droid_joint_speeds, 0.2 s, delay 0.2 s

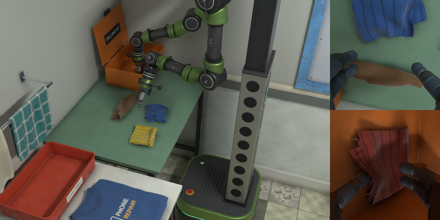R joints -9 26 44 2 -70 98, 587 -224 50, 0 -61 -79, 0 -79 61, 44, tips 0 -31 145, 12 30 147, -12 30 147. L joints -18 -10 101 -34 -91 -67, 427 163 104, 21 -14 -97, -1 99 -14, 79, tips 0 49 145, 12 -48 146, -12 -47 147. Torso joints 799. Base. Camera -290 1824 1401, 27 -75 -60, -94 -34 1

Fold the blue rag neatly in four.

[0.00, 0.00, 0.06, 0.04, -0.07, -0.01, 0.51, 0.000, -0.024, 0.000, 0.000, 0.029, 0.000, 0.000, 0.028, 0.000, 0.00, 0.00, 0.00, 0.00, 0.00, 0.00, 0.37, 0.000, 0.000, 0.000, 0.000, 0.000, 0.000, 0.000, 0.000, 0.000, 0.000, 0.000, 0.000, 0.00]
